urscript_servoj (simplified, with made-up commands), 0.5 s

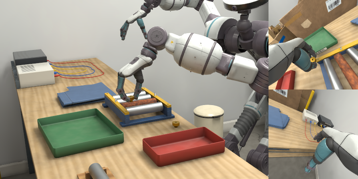R joints 98 135 -47 128 91 -69 51, 361 -651 236, 0 0 -100, 71 -70 0, 119, tips 21 -14 152, 30 130 154, 6 130 155. L joints 119 24 -66 83 56 -82 40, 915 -2 127, 1 1 -100, -97 23 -1, 18, tips 21 -40 152, 34 -78 154, 9 -80 154. Torso joints 291. Base. Camera 1785 1115 575, -60 -75 -29, -77 63 -4
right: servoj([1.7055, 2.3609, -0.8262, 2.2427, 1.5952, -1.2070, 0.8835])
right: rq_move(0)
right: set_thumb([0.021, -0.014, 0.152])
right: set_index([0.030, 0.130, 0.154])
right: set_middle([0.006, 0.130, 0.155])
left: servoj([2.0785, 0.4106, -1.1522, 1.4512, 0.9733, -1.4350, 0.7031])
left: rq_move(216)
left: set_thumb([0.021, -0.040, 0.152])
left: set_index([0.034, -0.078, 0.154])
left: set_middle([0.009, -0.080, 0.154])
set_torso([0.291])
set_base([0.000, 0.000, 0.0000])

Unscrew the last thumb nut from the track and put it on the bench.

right: servoj([1.7028, 2.3585, -0.8285, 2.2423, 1.5914, -1.2062, 0.8851])
left: servoj([2.0111, 0.5453, -1.1403, 1.4735, 0.9688, -1.3767, 0.6553])
left: rq_move(247)
left: set_thumb([0.023, -0.059, 0.147])
left: set_index([0.032, -0.067, 0.151])
left: set_middle([0.008, -0.072, 0.151])
set_torso([0.292])
